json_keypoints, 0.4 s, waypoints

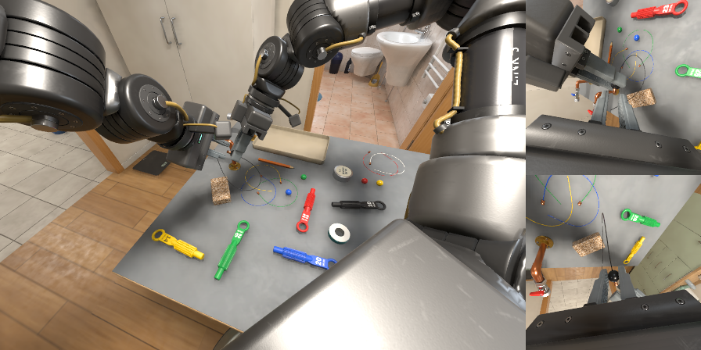R 457 -170 194, 3 53 -85, -93 33 17, 18. L 464 -139 214, 32 -58 -75, -42 62 -66, 18. Base. Head -31 46. Camera 119 -42 488, 59 -36 -72, -52 -86 0
{"right": {"points": [453.2, -232.8, 296.1, 474.6, -176.1, 190.7, 439.0, -163.3, 197.4]}, "left": {"points": [425.2, -69.4, 303.8, 455.9, -127.2, 201.5, 471.8, -151.1, 227.0]}, "base": [0.0, 0.0, 0.000], "head": [-0.542, 0.805]}

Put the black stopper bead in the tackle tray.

{"right": {"points": [453.5, -233.0, 296.0, 466.3, -173.2, 192.2, 447.7, -166.5, 195.7]}, "left": {"points": [427.6, -74.3, 297.2, 458.4, -132.2, 194.9, 474.4, -156.0, 220.4]}, "base": [-0.2, 0.0, 0.000]}
